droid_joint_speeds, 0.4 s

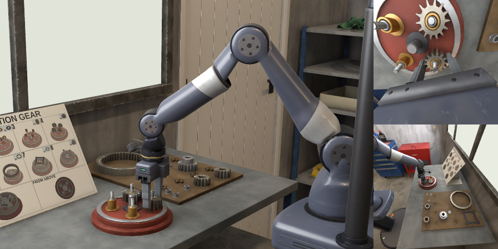R joints -30 48 79 0 53 17, 494 252 54, 0 0 -100, 22 -98 0, 54. Torso joints 542. Base. Camera -532 1414 673, 60 -76 -25, -78 -62 2

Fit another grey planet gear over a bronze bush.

[0.00, 0.01, 0.00, 0.00, -0.01, 0.00, 0.38, 0.000, 0.000, 0.000, 0.000]
